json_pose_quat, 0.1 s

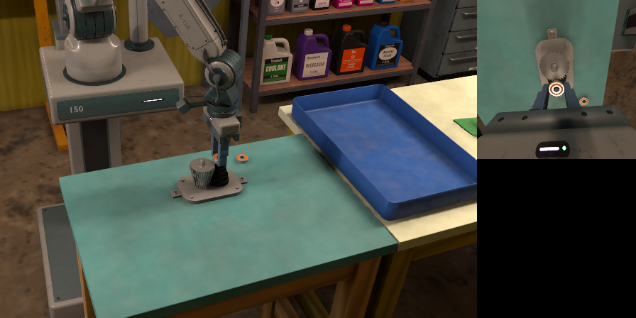R 470 217 890, 0 1 -100, -100 -4 0, 29. Base. Camera 1511 -169 1676, -75 31 -58, 34 94 7
{"arm": {"position": [0.470, 0.217, 0.890], "rotation": [0.003, -0.721, 0.693, 0.001], "gripper": 0.029}, "base": [0.000, 0.000, 0.000]}

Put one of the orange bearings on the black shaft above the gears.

{"arm": {"position": [0.470, 0.217, 0.885], "rotation": [0.002, -0.722, 0.691, 0.002], "gripper": 0.019}}
